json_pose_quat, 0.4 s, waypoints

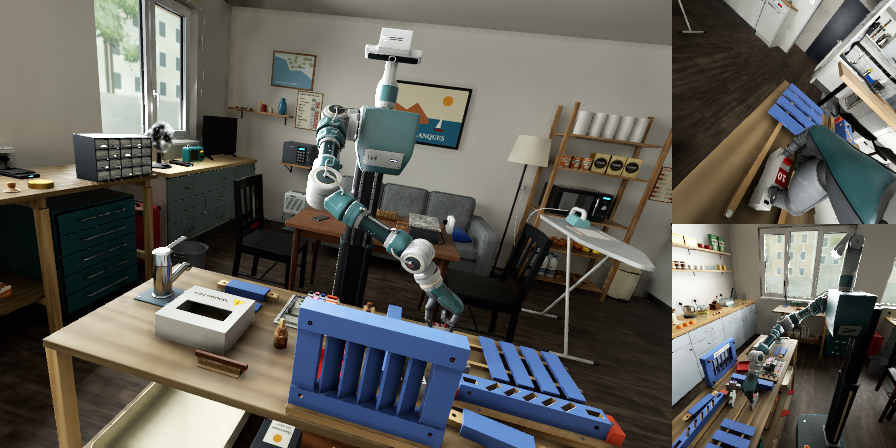R 500 200 61, 0 0 -100, 15 99 0, 25, tips 15 19 124, 16 73 125, 6 44 69, -10 40 62, -21 39 56. Base. Camera 1271 -149 546, -96 3 -29, -1 99 14
{"arm": {"position": [0.500, 0.200, 0.061], "rotation": [0.002, -0.076, -0.997, 0.000], "gripper": 0.025, "thumb": [0.015, 0.019, 0.124], "index": [0.016, 0.073, 0.125], "middle": [0.006, 0.044, 0.069], "ring": [-0.010, 0.040, 0.062], "little": [-0.021, 0.039, 0.056]}, "base": [0.000, 0.000, 0.000]}

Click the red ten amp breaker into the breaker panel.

{"arm": {"position": [0.500, 0.201, 0.075], "gripper": 0.010, "thumb": [0.016, 0.037, 0.121], "index": [0.017, 0.056, 0.122], "middle": [0.006, 0.044, 0.065], "ring": [-0.010, 0.041, 0.058], "little": [-0.021, 0.040, 0.053]}}
